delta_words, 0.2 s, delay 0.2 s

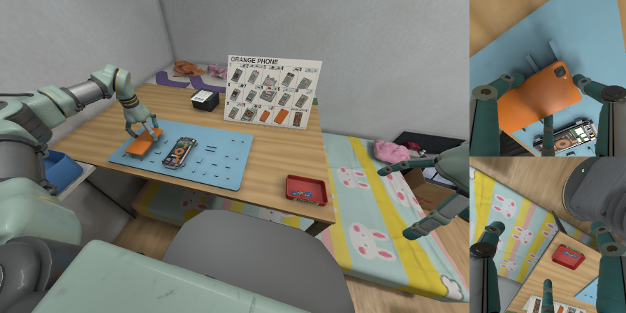R 377 303 141, 0 100 0, -97 0 26, 142, tips 0 -82 147, 71 41 147, -71 41 147. L -380 455 536, 2 100 5, 25 -5 97, 88, tips 0 53 147, 45 -25 146, -45 -25 147. Base. Camera 501, 0 75 66, 100 0 0

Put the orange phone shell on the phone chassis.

R right 0 L right 112 up 5 near 33 tipaway 0 close 15t500487499i478510496m523510497 B500500500
